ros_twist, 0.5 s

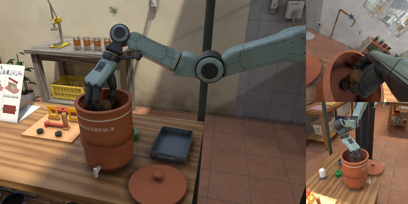R 837 -53 255, 1 0 -100, 65 76 1, 43, tips 19 24 149, 31 86 150, 7 87 150, -13 52 68. Camera 666 775 681, -1 -89 -45, -100 2 -1

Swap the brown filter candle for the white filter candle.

twist: {linear: {x: -0.043, y: -0.012, z: 0.191}, angular: {x: 0.00, y: -0.18, z: -0.41}}
gripper: {position: 0.028}
thumb: {thumb_x: 0.000, thumb_y: 0.000, thumb_z: 0.000}
index: {index_x: 0.000, index_y: 0.000, index_z: 0.000}
middle: {middle_x: 0.000, middle_y: 0.000, middle_z: 0.000}
ring: {ring_x: 0.000, ring_y: 0.000, ring_z: 0.000}
